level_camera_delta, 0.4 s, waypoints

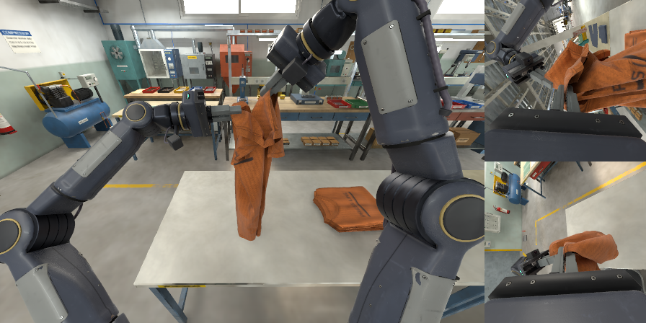R 59 93 425, -51 70 50, 81 58 1, 3. L -14 139 415, 99 -3 15, -3 92 39, 5. Base. Head 0 35. Camera 1610, 0 58 82, 100 0 0

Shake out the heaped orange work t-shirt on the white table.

R500500500500500500497 L490504504500500500495 B500500500
